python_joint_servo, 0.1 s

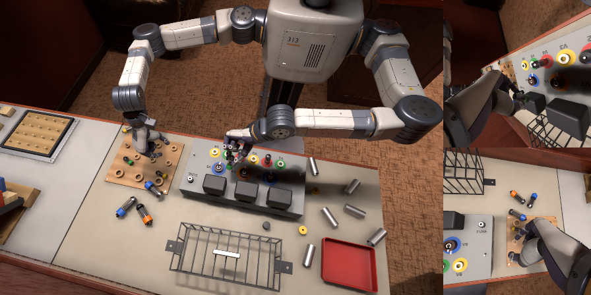R joints 75 73 -66 93 86 -86 52, 522 -418 157, -30 41 -86, 79 -40 -46, 19, tips 15 23 124, 15 71 126, 6 43 74, -10 40 66, -21 39 60. L joints 94 10 -92 91 92 -47 -71, 522 -172 172, 63 -29 -72, 66 69 30, 7, tips 15 -32 124, 15 -63 125, 7 -45 62, -10 -43 56, -22 -42 51. Torso joints 665. Base. Camera 837 -103 854, -45 -14 -88, -23 97 -4
right.servo_j([1.317, 1.280, -1.150, 1.615, 1.510, -1.496, 0.910])
right.gripper.move(0.019)
right.move_thumb(0.015, 0.023, 0.124)
right.move_index(0.015, 0.071, 0.126)
right.move_middle(0.006, 0.043, 0.074)
right.move_ring(-0.010, 0.040, 0.066)
right.move_little(-0.021, 0.039, 0.060)
left.servo_j([1.640, 0.166, -1.603, 1.596, 1.614, -0.826, -1.237])
left.gripper.move(0.007)
left.move_thumb(0.015, -0.032, 0.124)
left.move_index(0.015, -0.063, 0.125)
left.move_middle(0.007, -0.045, 0.062)
left.move_ring(-0.010, -0.043, 0.056)
left.move_little(-0.022, -0.042, 0.051)
torso.move(0.665)
base.move(0.000, 0.000, 0.000)

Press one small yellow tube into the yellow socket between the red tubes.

right.servo_j([1.229, 1.441, -1.139, 1.691, 1.516, -1.284, 0.562])
right.move_thumb(0.015, 0.022, 0.124)
right.move_little(-0.021, 0.039, 0.059)
left.servo_j([1.607, 0.101, -1.561, 1.484, 1.784, -0.946, -1.228])
left.gripper.move(0.000)
left.move_thumb(0.016, -0.043, 0.121)
left.move_index(0.017, -0.052, 0.122)
left.move_ring(-0.010, -0.043, 0.055)
left.move_little(-0.021, -0.042, 0.051)
